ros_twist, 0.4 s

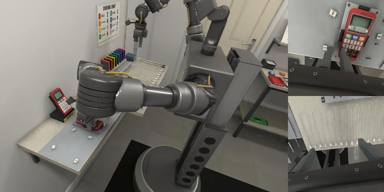R 422 -179 277, 0 0 -100, 0 -100 0, 110. L 493 309 48, 0 0 -100, -12 -99 0, 20. Base. Camera 207 790 645, 10 -80 -59, -96 -22 14

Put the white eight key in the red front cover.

right_twist: {linear: {x: 0.000, y: 0.000, z: 0.000}, angular: {x: 0.00, y: 0.00, z: 0.00}}
right_gripper: {position: 0.110}
left_twist: {linear: {x: -0.019, y: 0.236, z: 0.000}, angular: {x: 0.00, y: 0.00, z: -0.04}}
left_gripper: {position: 0.020}
cmd_vel: {linear: {x: 0.000, y: 0.000}, angular: {z: 0.000}}
